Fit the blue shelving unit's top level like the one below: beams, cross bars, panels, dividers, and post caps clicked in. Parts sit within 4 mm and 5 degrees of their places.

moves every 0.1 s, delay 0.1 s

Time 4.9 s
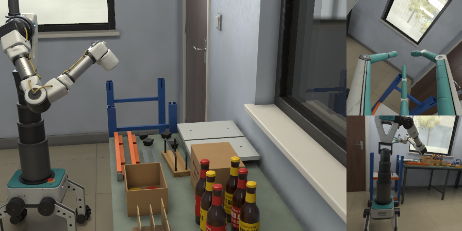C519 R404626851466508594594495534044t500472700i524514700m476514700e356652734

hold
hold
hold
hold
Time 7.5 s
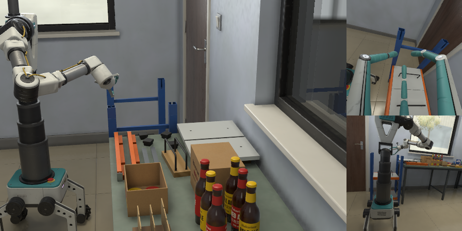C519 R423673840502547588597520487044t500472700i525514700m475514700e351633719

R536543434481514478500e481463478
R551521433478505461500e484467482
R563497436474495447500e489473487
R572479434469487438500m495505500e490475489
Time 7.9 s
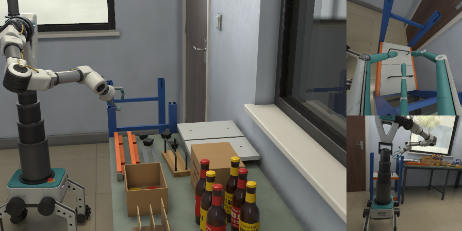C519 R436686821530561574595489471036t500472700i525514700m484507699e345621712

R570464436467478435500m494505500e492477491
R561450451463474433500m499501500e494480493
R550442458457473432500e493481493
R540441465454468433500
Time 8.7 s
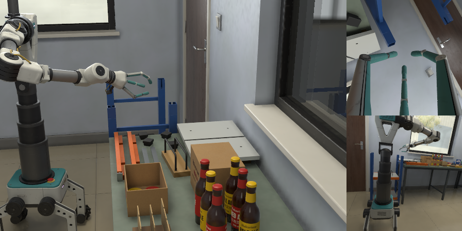C519 R472652788574536557485427566044t500472700i525514700m475514699e340608706

R485461503445466442500
R478473507446466446500
R475485508451467452500
R476499507457468461500
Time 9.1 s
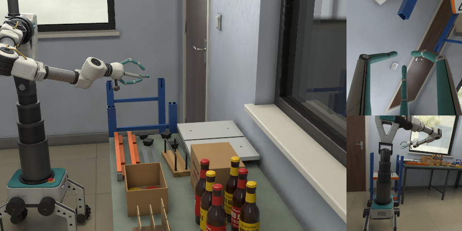C519 R467639789570527565431505572044t500472700i525514700m475514699e336602704

R480512504464470472500
R484524498470473484500
R486535492473476494500
R488544482474479502500
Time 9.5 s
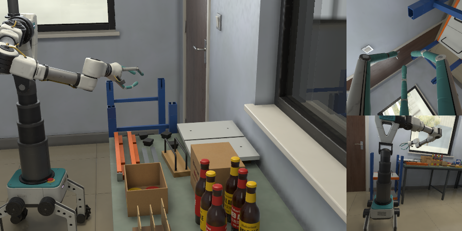C519 R460644790556537574422552534044t500472700i525514700m475514699e336600704

R488549473473483507500
R489552462472486510500
R489551453472489512500
R489548444471493514500
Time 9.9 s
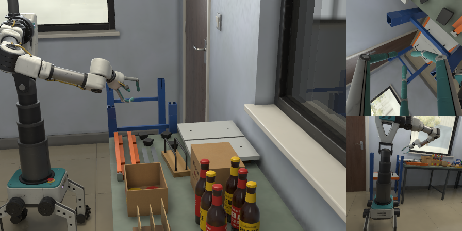C519 R455663780538562568414552501044t500472700i525514700m475514699e342599706

R489543438471496515500
R488537433472498515500
R488530432473500515500e514491505
R488523432474502514500e514490505
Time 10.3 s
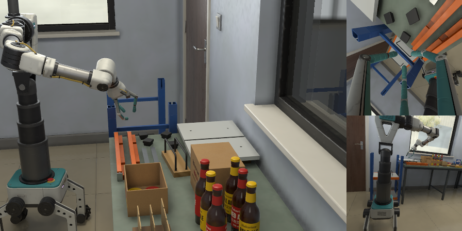C519 R450679758523586546408534483044t500472700i525514700m475514699e347598707

R488516434476504513500
R488510438478504512500
R489506443480505511500
R490502450482505509500
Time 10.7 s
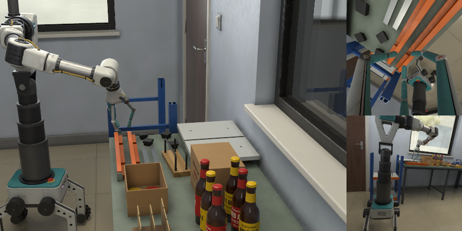C519 R446686734510597521403514480044t500472700i525514700m475514699e351594709

R490499458485505507500
R492497466488504506500
R493497474491503505500
R495497483494502503500
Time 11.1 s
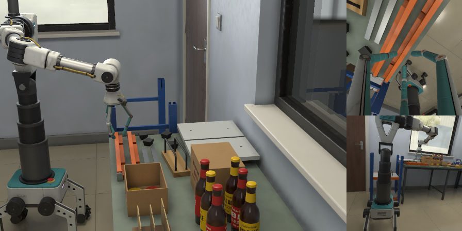C519 R442687718502600505401503484044t500472700i525514700m475514699e353593709

R497497492496501502500
hold
R498498500499500500500
R499499501
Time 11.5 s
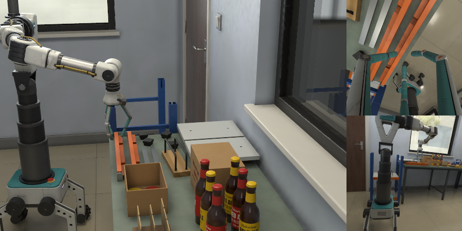C519 R441686714500600500401500485044t500472700i525514700m475514699e354592710

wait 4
R499498502
hold
hold
hold
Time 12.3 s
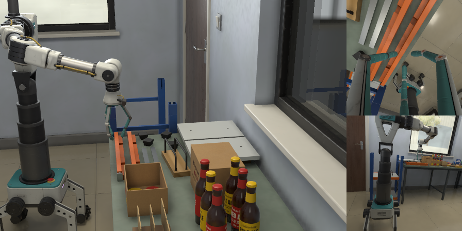C519 R441687714500600500401500485044t500472700i525514700m475514699e354592710

hold
R499497501
hold
Re501503500
Re500507499
hold
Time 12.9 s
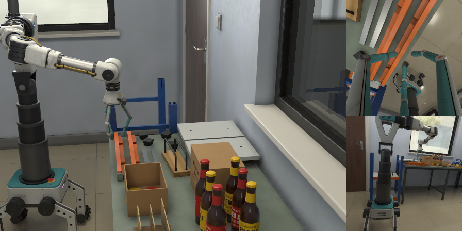C519 R441686714500600500401500485044t500472700i525514700m475514699e354592710

R499497501e499512498
Re498515498
Re499518498
Re499519498
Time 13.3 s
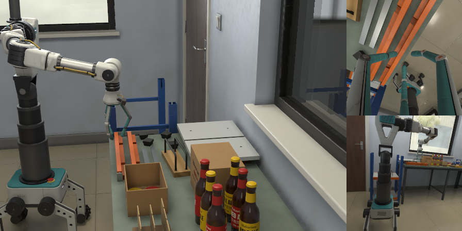C519 R441686714500600500401500485044t500472700i525514700m475514699e353596709

Re499519498
Re499519497
R499497501e499521497
Re500523497
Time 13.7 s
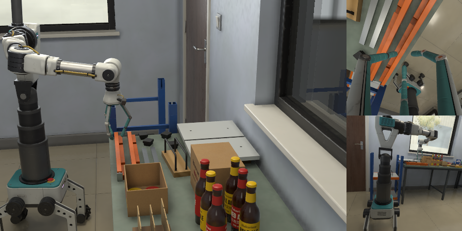C519 R441686714500600500401500485044t500472700i525514700m475514699e352602708

Re500526497
Re501526497
Re502527497
Re502526497
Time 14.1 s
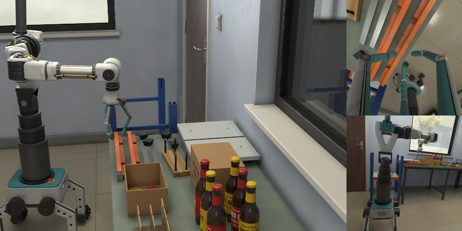C519 R441686714500600500401500485044t500472700i525514700m475514699e352610707

Re503527498
Re503525498
Re504524498
Re504525498
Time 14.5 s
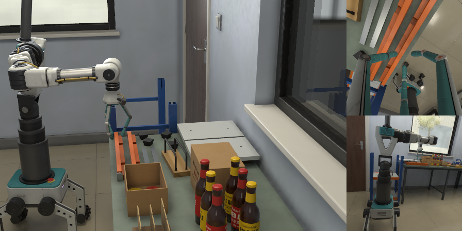C519 R441686714500600500401500485044t500472700i525514700m475514699e352618706

R499499501e505525498
Re505523499
R499499501e505520499
Re505517499
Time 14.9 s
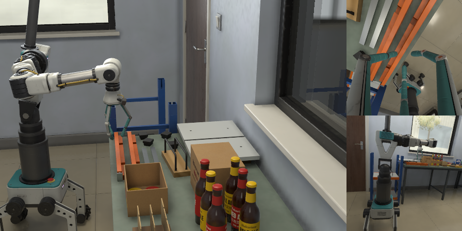C519 R441686714500600500401500485044t500472700i525514700m475514699e353626705

hold
R499500501e505512500
Re505510500
hold
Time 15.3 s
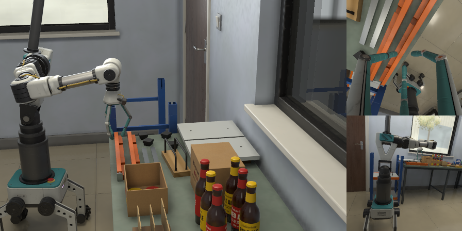C519 R441686714500600500401500485044t500472700i525514700m475514699e354631705

R500500501
hold
hold
hold
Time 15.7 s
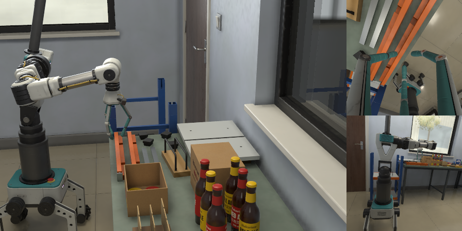C519 R441686714500600500401500485044t500472700i525514700m475514699e354633705

R499507501
R498515501
R498527500
R498535500500501500500
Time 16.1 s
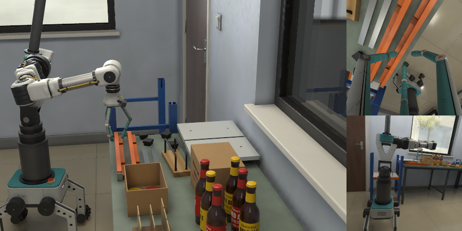C519 R441689714500600500401500485044t500472700i525514700m475514699e354633705

R499538500
R498536500
R498527500
R499517500
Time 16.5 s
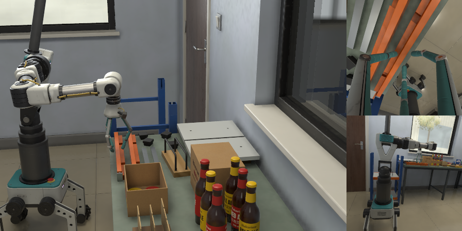C519 R441702714500600500401500486044t500472700i525514700m475514699e352636704

R499508501
hold
hold
Rt500503500i497499500m502499500
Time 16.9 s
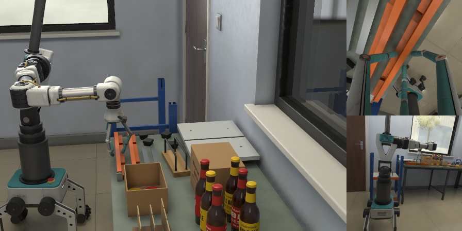C519 R441705714500600500401500486044t500472700i525514700m475514699e352637704

Rt500505500i495498500m504498500
Rt500505500i496498500m504498500
Rt500505500i496497500m504498500
Rt500504500i496498500m504498500
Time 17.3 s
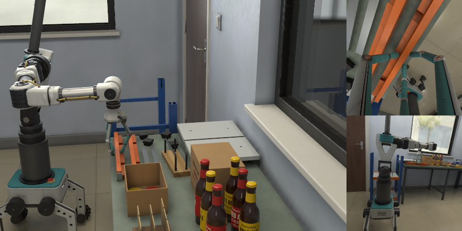C519 R441705714500600500401500486034t500477699i520512699m479512699e352637704

Rt500504499i495497499m504497499
Rt500513496i484491494m516490494
Rt500522492i474485489m526485489
Ri480486491m520487492
